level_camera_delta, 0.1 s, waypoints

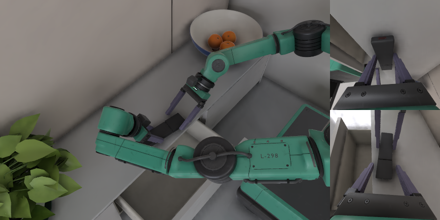R 22 779 528, -57 71 -43, -60 0 80, 66. L -48 787 474, 42 85 32, -60 0 80, 47. Camera 1069, -2 81 59, 100 2 0

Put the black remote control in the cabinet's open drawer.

R503492501500500499500 L500493500499501501490
